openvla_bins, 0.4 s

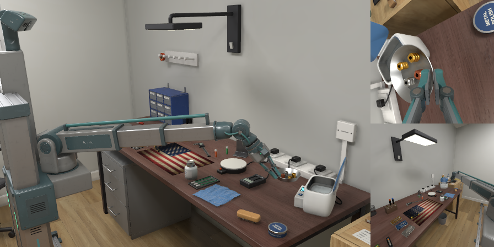R 361 202 1399, 61 79 7, -78 62 -11, 5. Base. Camera 786, -3 -96 -28

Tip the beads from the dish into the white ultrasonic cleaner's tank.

178 130 165 131 131 129 0 128 128 128
